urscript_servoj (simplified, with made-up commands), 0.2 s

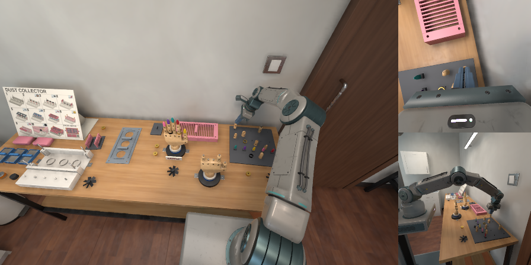R joints 22 67 31 61 -8 56 -88, 731 0 87, 4 38 -93, 99 -11 0, 3. Torso joints 556. Base. Camera 2 158 785, 66 7 -75, 10 -99 0
servoj([0.3843, 1.1744, 0.5483, 1.0686, -0.1378, 0.9763, -1.5294])
rq_move(248)
set_torso([0.556])
set_base([0.000, 0.000, 0.0000])

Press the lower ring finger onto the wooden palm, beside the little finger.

servoj([0.3953, 1.1252, 0.5550, 1.1223, -0.1310, 0.9709, -1.5165])
rq_move(255)
set_base([0.000, 0.000, -0.0005])
